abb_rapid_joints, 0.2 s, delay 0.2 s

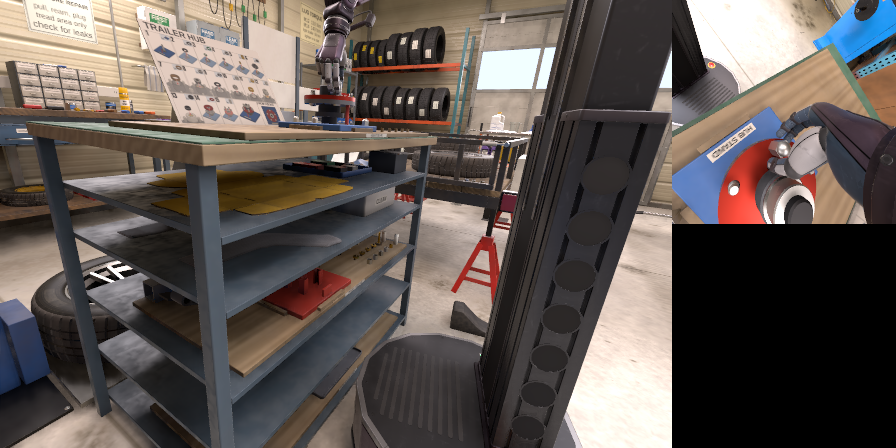R joints 71 41 -109 101 74 -49 -25, 402 -122 980, -1 -38 -93, 2 93 -38, 29, tips 12 19 104, 20 60 105, 5 61 105, -8 33 52, -18 33 47. Torso joints 893. Base. Camera 131 707 891, 28 -91 -30, -95 -31 5
MoveAbsJ [70.5,41.0,-109.2,100.7,73.9,-48.9,-24.5], vmax, fine, tool0;
g_MoveTo 28.9;
Set_thumb [12.4,19.0,104.2];
Set_index [20.0,60.4,105.4];
Set_middle [5.3,60.6,105.3];
Set_ring [-8.1,33.5,51.9];
Set_little [-18.3,33.4,46.9];
Set_torso [893.2];
Set_base [0.0,0.0,0.0];

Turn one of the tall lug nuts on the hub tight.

MoveAbsJ [74.2,36.1,-113.6,97.1,87.9,-56.9,-82.8], vmax, fine, tool0;
g_MoveTo 31.1;
Set_thumb [12.4,18.0,104.3];
Set_index [20.0,61.4,105.4];
Set_middle [5.5,61.9,105.3];
Set_ring [-8.1,33.5,54.6];
Set_little [-18.3,33.4,48.3];
Set_base [0.0,0.1,0.0];
